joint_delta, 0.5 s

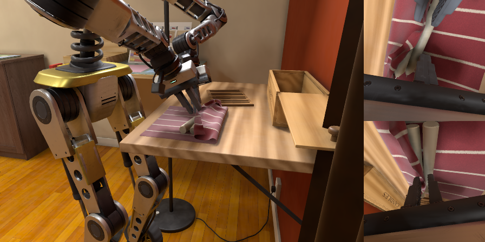R joints 70 21 -113 119 -152 56 8, 315 47 48, 30 45 -84, -86 -26 -44, 15. L joints 44 54 -97 132 14 -62 18, 292 115 21, 38 -28 -88, -91 -27 -31, 0. Torso joints 445. Base. Camera 645 -569 271, -48 80 -35, 86 51 -1

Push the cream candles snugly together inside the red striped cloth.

R577485510477699476439534 L501500500501501500500500 B500500500
